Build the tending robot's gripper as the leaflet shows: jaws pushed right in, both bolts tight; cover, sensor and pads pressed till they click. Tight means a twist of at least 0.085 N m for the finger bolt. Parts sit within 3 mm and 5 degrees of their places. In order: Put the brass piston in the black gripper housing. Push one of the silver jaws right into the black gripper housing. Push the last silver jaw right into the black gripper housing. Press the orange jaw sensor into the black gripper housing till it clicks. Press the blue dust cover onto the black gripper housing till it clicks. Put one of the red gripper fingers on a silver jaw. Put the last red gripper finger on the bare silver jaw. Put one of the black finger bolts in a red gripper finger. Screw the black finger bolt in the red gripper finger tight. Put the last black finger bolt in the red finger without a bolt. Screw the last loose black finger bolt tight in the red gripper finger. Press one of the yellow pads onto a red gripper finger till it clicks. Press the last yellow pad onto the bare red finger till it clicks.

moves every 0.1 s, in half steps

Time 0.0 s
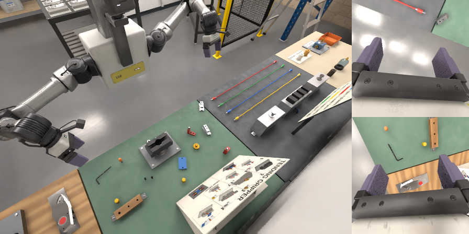C554 R411650313542590494553470421094e324644343 L555648473525592472430497428094e521613564

hold
B500500505
B500500518
B500500536
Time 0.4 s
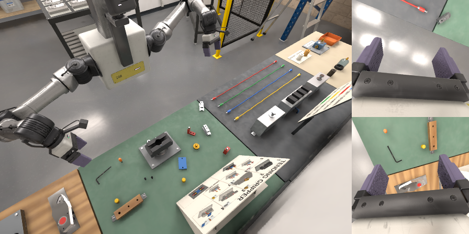C554 R416650312543590496556470423094e326644341 L555648477526592472433497426094e520613566

B500500553
B500500564
B500500570
B500500570
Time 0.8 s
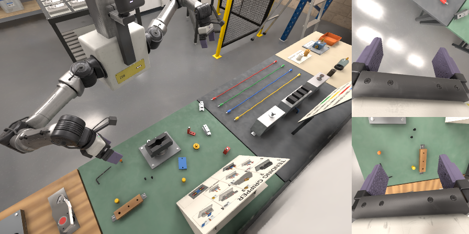C554 R444650315543590504569470434094e349644327 L550648502531592478447497415094e501613582

B500500563
B500500552
B500500536
B500500518
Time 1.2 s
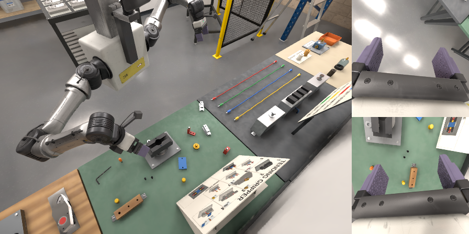C554 R463650320542590509577470443094e370644319 L544648519534592482459497409094e482613594

hold
hold
hold
hold
hold
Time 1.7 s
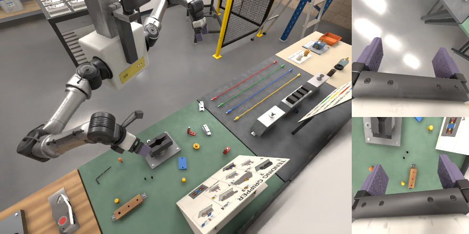C554 R464650320542590509577470444094e371644318 L544648520534592482459497409094e481613594

hold
R504500497498500499500
R511502497496500495500
R522502493493500492500
R533502493489498490500
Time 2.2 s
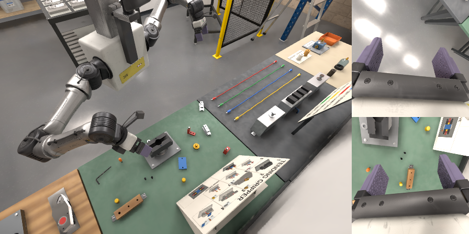C554 R466650319544589507576466445094e372645318 L544648520534592482459497409094e481613594

R542502488486498488500
R552502487483496484500e525502495
R559500486479496480500e525502495
R570496487475494475500e530504495
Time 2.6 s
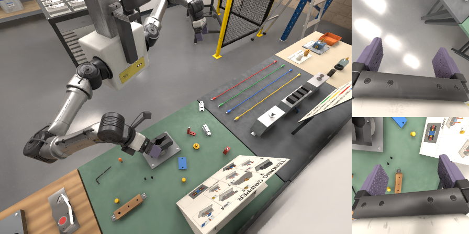C554 R476650317554584498573452451094e377646317 L544648520534592482459497409094e481613594

R578494489469492473500e534508495
R586488491466490471500e539506495
R590484495462486469500e543506495
R596476503457484466500e549506496
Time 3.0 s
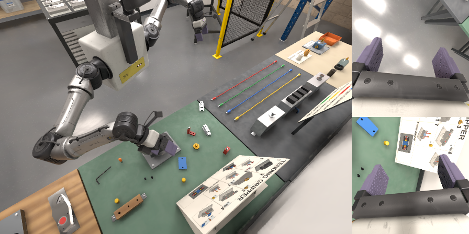C554 R493648315570570485564429470094e385647316 L544648520534592482459497409094e481613594

R601470514452480462500e553512498
R603462527449476460500e555508499
R599456539444472460500e558504501
R593446546437470460500e555502502
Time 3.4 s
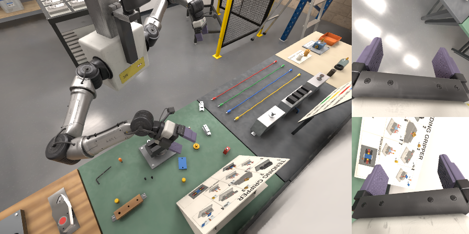C554 R514641320589541479543410507094e397648316 L544648520534592482459497409094e481613595

R581438549430470461500e548500503
R567428549421470461500e541496503
R555428554416468463500e537490503
R548434568411468463500e537484503
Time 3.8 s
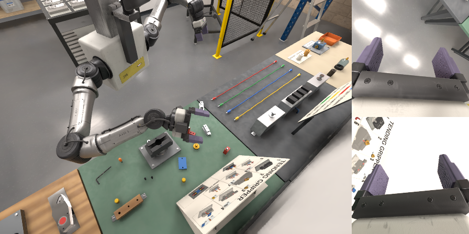C554 R528627331599505487512421560094e406647317 L544648520534592482459497409094e481612595

R541444582408466465500e540486505
R533458596404466468500e536484505
R527476604400464470500e539482507
R521496610400462475500e535480507
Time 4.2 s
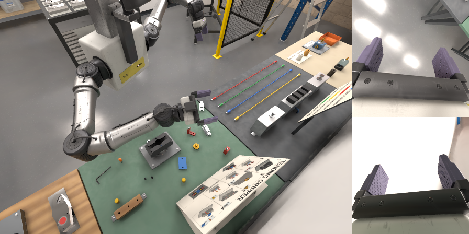C554 R534619347598483513482469593094e414644318 L544648520534592482459497409094e481612595

R514516611399460477500e537478508 Le501500498
R507536607398460478500e537474508
R504560597398460483500e534476509
R499574583399460486500e533474510
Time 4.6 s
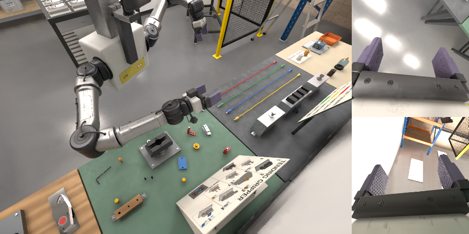C554 R537625372584493554455548575094e421639320 L544648520534592482459497409094e481613594

R495586565399460490500e535476511
R492598545402462494500e530476511
R491600527404464497500e528470512
R490602506407464501500e529476513
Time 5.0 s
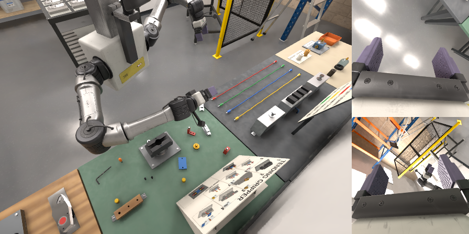C554 R535644382567532567447584513094e427634323 L544648520534592482459497409094e481613594

R489592487410466503500e529476513
R490586472416468506500e523472512
R489578460421472508500e525476513
R490564450425476510500e520476513
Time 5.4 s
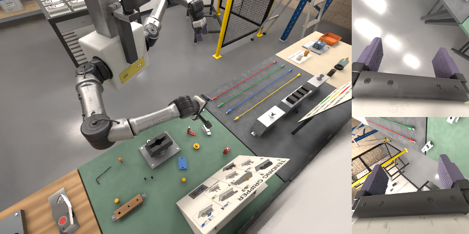C554 R533661378553566553450575457094e432630326 L544648520534592482459497409094e481612594

R491550443429478510500e520476513
R493542440435482511500e519480512
R493528440442484512500e517482511
R493520444447486511500e515484510
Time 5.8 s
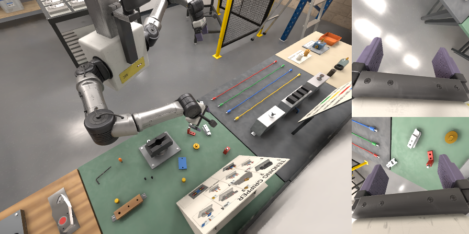C554 R532671365541589518456537418094e436625328 L544648520534592482459497409094e481612594

R495512450454490510500e511488508
R496508455461492509500
R497504462469494508500
R496500469474496507500
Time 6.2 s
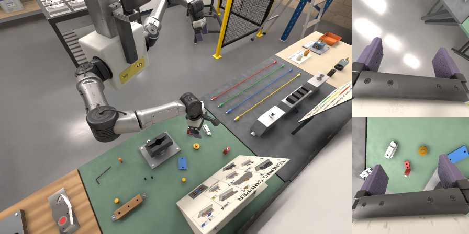C554 R531673356535593494461509409094e438623330 L544648520534592482459497409094e481612594

R498498478482498504500
R498500487489498503500e502502501
hold
hold
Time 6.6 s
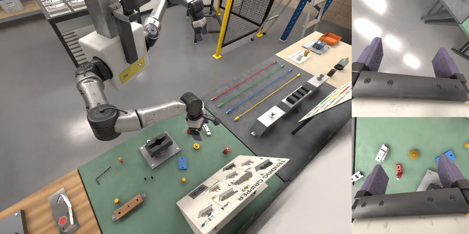C554 R530673352534593486462500408094e439622330 L544648520534592482459497409094e481613594

hold
R500532500500500500460
R500566500500500500460
R500594500500500500460
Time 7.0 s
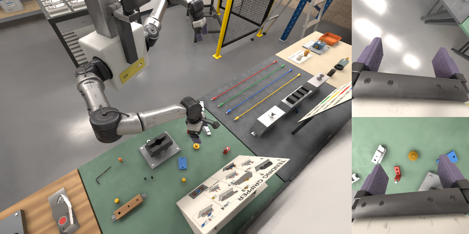C554 R530682352533593486462500408094e439625330 L544648520534592482459497409094e481613594

R499596502
R500596500501500498460
R500586500501500498460e506538501
R500554500500502500461e505520503
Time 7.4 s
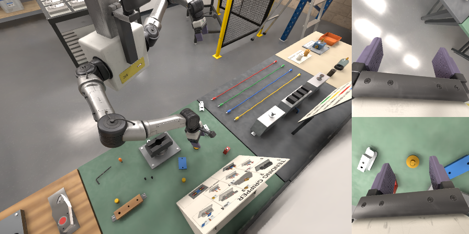C554 R530699352534593486462500408065e441635330 L544648520534592482459497409094e481613594

R500520500
R501502498500500500500
hold
R498500499
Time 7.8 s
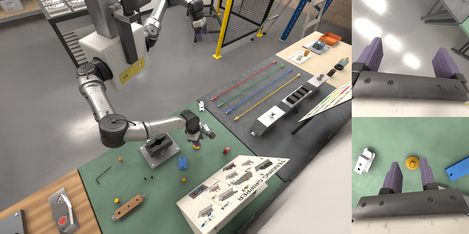C554 R530701352534593486462500408035e442636330 L544648520534592482459497409094e481613594

hold
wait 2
R503524499
R504550500
R502562501
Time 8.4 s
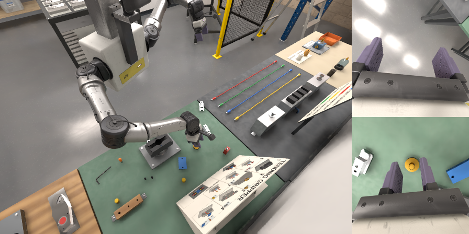C554 R531704352534593486461500408035e442639330 L544648520534592482459497409094e481613594

R501550503
R500530500
hold
hold
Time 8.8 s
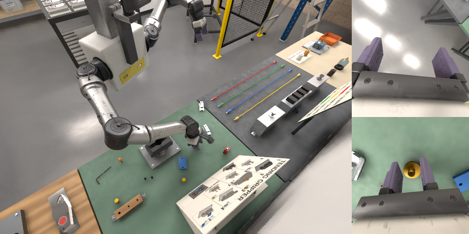C554 R531713352534593486461500408035e443643331 L544648520534592482459497409094e481613594

R500500500500500500466
hold
hold
hold
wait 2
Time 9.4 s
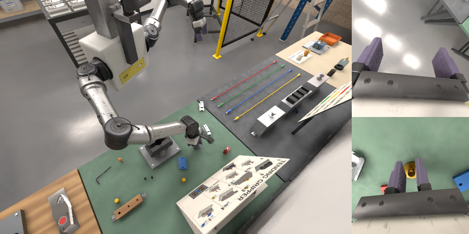C554 R531713352534593486461500408017e443643331 L544648520534592482459497409094e481613594

hold
hold
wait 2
R498464499500504500500
R492428498500510500500
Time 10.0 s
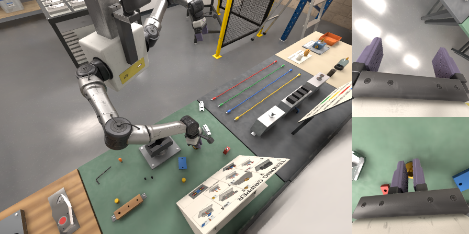C554 R531711352533593486461500408013e443642331 L544648520534592482459497409094e481613594

R478404495500516500500
R460408495500518500500e466444482
R437418494500520500500e449444478 Le500494500
R422434493500522500500
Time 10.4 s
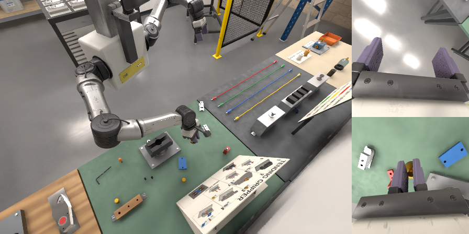C554 R523692351532593482450501413013e436631327 L544648520534592482459497409094e481612595

R407458492499526502500
R401466491500528500500
R396482491502528501500
R395488490502528501500
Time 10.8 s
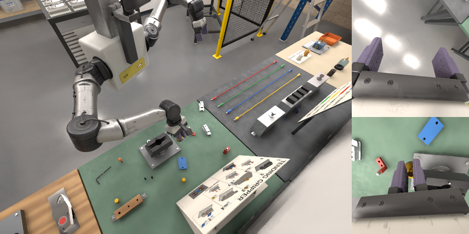C554 R506685350529593477437501423013e420627321 L544648520534592482459497409094e481613594

R392492491499528502500e417490481
R395498490499526502500
R412512492501524503500
R433524494502520501500
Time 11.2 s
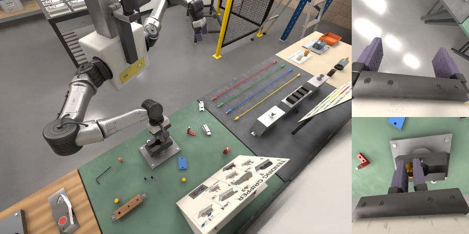C554 R485684347524593472423500436013e404626318 L544648520534592482459497409094e481613594

R462520498
R487508500
hold
R501500498
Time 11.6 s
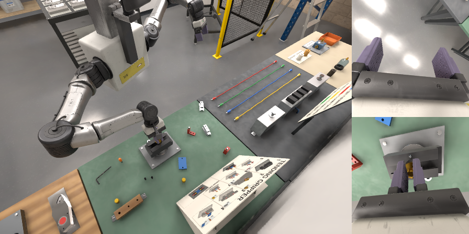C554 R479687347522593471419501441013e401628317 L544648520534592482459497409094e481613594

hold
hold
R500506500
R500514500
R499518502
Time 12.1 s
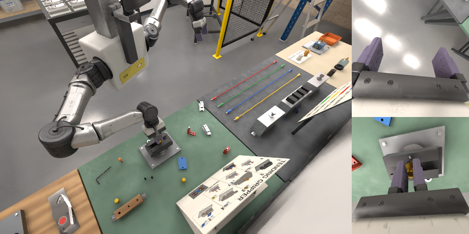C554 R478688347522593471419501441013e401629317 L544648520534592482459497409094e481613594

R499516502
R500510500
hold
hold
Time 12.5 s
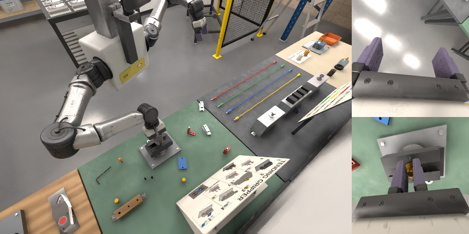C554 R478691347522593471419501441013e401630317 L544648520534592482459497409094e481613594

hold
R500508500
R500516500
R500522500
R500520500
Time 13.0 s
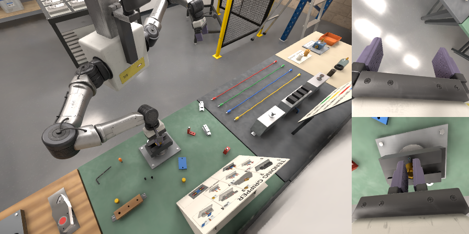C554 R478694347522593471419501441013e402631317 L544648520534592482459497409094e481613594

R500512500
hold
hold
R500500500500500500514
R500500500500500500506
